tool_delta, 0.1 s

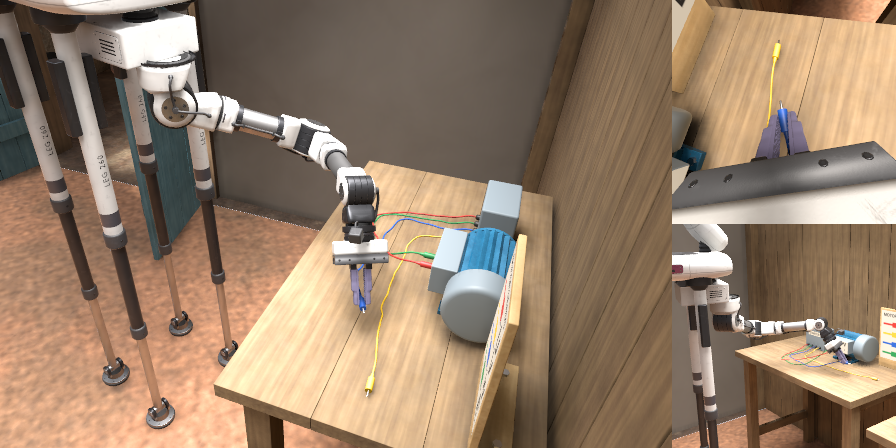R 78 717 775, 7 82 -57, -99 0 -11, 12. Base. Camera 795, 2 57 82, 100 -3 0

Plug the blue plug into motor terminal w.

R487476468511500485488 B500500500
